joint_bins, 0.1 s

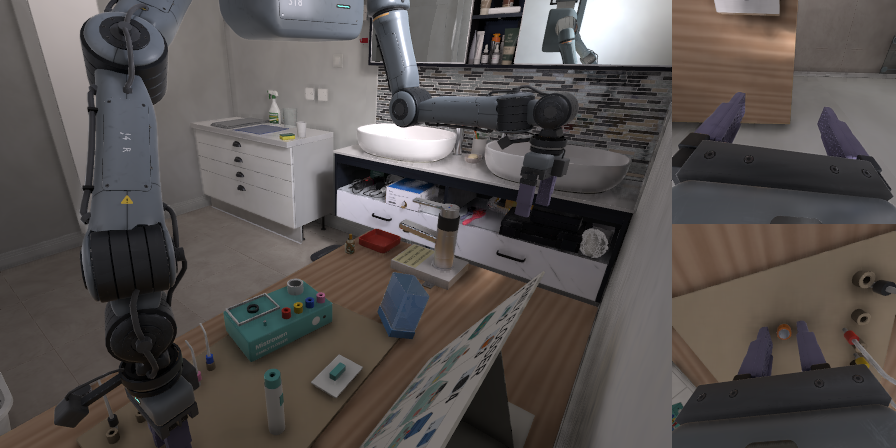R joints 42 42 -84 31 -46 4 -20, 415 -538 832, 0 0 -100, -99 -16 0, 33. L joints 15 1 1 84 5 -99 -6, 518 266 1013, 0 0 -100, 0 100 0, 94. Torso joints 671. Base. Camera 823 -595 1320, -69 60 -41, 65 76 0

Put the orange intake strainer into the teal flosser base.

127 129 129 131 130 126 129 37 128 128 128 128 128 128 128 255 128 128 128 128
